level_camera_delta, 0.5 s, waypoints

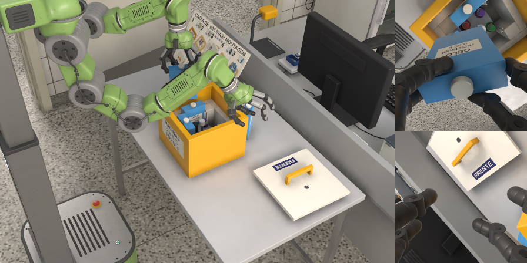R 207 1031 1184, 60 80 4, -77 57 28, 69, tips 18 -31 146, 18 54 146, -18 20 147, -18 -53 147. L -43 973 1363, 7 100 -4, 98 -8 -21, 47, tips 19 47 146, 18 -15 145, -18 -46 146, -18 14 145. Base. Camera 1355, 1 68 73, 100 -1 0

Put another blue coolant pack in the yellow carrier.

R499499501500500500499t500500500i500501500m500499499r500500500 L500499500500500500486t500486499i501506498m501518498r501495498 B542406500
